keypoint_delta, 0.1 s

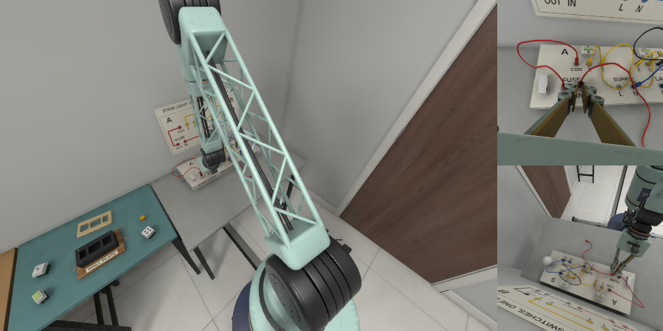R -262 742 746, -32 78 54, 86 -1 52, 11. Base. Camera 1631, 0 69 72, 100 0 0

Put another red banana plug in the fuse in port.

R500506500509500506491500494 B500500500
